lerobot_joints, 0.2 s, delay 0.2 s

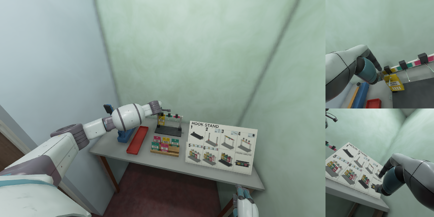R joints -23 19 -10 128 -90 -20 98, 470 -205 123, 86 -1 -51, 51 -1 86, 15, tips 21 33 153, 23 83 154, 8 54 93. L joints 60 50 -57 94 14 -66 72, 835 373 206, 34 11 -93, -85 -40 -35, 1, tips 21 -42 153, 24 -73 155, 8 -54 93. Torso joints 561. Base. Head 23 32. Camera 120 35 744, 78 33 -53, 39 -92 0
{"right_j1.pos": -23.4, "right_j2.pos": 18.6, "right_j3.pos": -9.5, "right_j4.pos": 128.3, "right_j5.pos": -89.7, "right_j6.pos": -19.6, "right_j7.pos": 98.4, "right_grip.pos": 13, "right_thumb_x.pos": 21.4, "right_thumb_y.pos": 32.9, "right_thumb_z.pos": 153.0, "right_index_x.pos": 23.0, "right_index_y.pos": 83.3, "right_index_z.pos": 154.5, "right_middle_x.pos": 8.5, "right_middle_y.pos": 54.1, "right_middle_z.pos": 92.8, "left_j1.pos": 59.7, "left_j2.pos": 50.1, "left_j3.pos": -56.9, "left_j4.pos": 94.5, "left_j5.pos": 13.8, "left_j6.pos": -66.3, "left_j7.pos": 72.4, "left_grip.pos": 1, "left_thumb_x.pos": 21.4, "left_thumb_y.pos": -42.3, "left_thumb_z.pos": 153.2, "left_index_x.pos": 23.9, "left_index_y.pos": -73.4, "left_index_z.pos": 155.1, "left_middle_x.pos": 8.5, "left_middle_y.pos": -54.1, "left_middle_z.pos": 93.1, "t1.pos": 561.3, "forward.pos": 0.0, "left.pos": 0.0, "turn_left.pos": 0.0, "pan.pos": 23.0, "tilt.pos": 32.0}

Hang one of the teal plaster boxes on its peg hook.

{"right_j1.pos": -23.5, "right_j2.pos": 18.6, "right_j3.pos": -9.5, "right_j4.pos": 128.3, "right_j5.pos": -89.8, "right_j6.pos": -19.7, "right_j7.pos": 98.5, "right_grip.pos": 13, "right_thumb_x.pos": 21.3, "right_thumb_y.pos": 32.9, "right_thumb_z.pos": 153.0, "right_index_x.pos": 22.3, "right_index_y.pos": 83.5, "right_index_z.pos": 154.1, "right_middle_x.pos": 8.3, "right_middle_y.pos": 53.6, "right_middle_z.pos": 92.2, "left_j1.pos": 57.2, "left_j2.pos": 52.8, "left_j3.pos": -56.0, "left_j4.pos": 100.9, "left_j5.pos": 14.1, "left_j6.pos": -69.5, "left_j7.pos": 74.0, "left_grip.pos": 9, "left_thumb_x.pos": 21.4, "left_thumb_y.pos": -34.3, "left_thumb_z.pos": 153.2, "left_index_x.pos": 22.9, "left_index_y.pos": -81.6, "left_index_z.pos": 155.1, "left_middle_x.pos": 8.5, "left_middle_y.pos": -54.2, "left_middle_z.pos": 93.2, "t1.pos": 561.3, "forward.pos": 0.0, "left.pos": 0.1, "turn_left.pos": 0.0, "pan.pos": 23.0, "tilt.pos": 32.0}
